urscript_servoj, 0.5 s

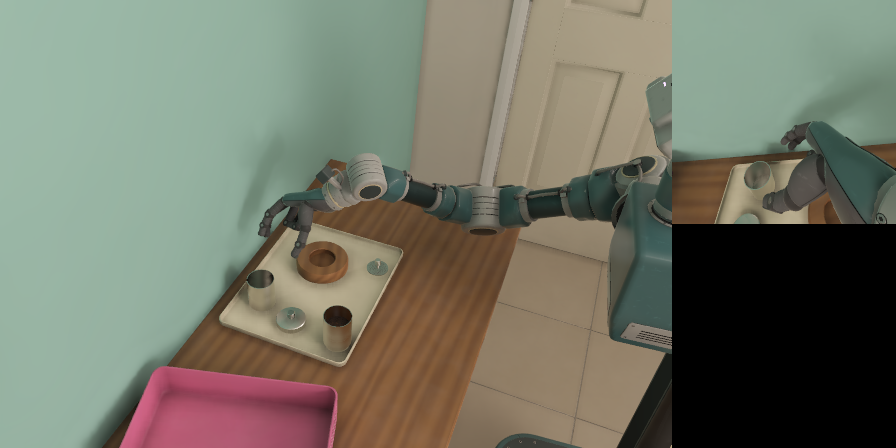R joints 55 14 -36 84 24 -73 77, 724 12 138, 28 58 -77, 90 -44 0, 75, tips 15 2 125, 23 92 126, 6 92 125, -10 40 67, -21 39 60. Torso joints 601. Base. Camera 325 916 1002, 23 -73 -64, -95 -31 1
servoj([0.9673, 0.2363, -0.6322, 1.4628, 0.4108, -1.2771, 1.3390])
rq_move(55)
set_thumb([0.015, 0.002, 0.125])
set_index([0.023, 0.092, 0.126])
set_middle([0.006, 0.092, 0.125])
set_ring([-0.010, 0.040, 0.067])
set_little([-0.021, 0.039, 0.060])
set_torso([0.601])
set_base([0.000, 0.000, 0.0000])

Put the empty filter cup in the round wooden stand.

servoj([0.9392, 0.1872, -0.6603, 1.3884, 0.3561, -1.2002, 1.3533])
rq_move(54)
set_thumb([0.015, 0.001, 0.125])
set_ring([-0.010, 0.040, 0.066])
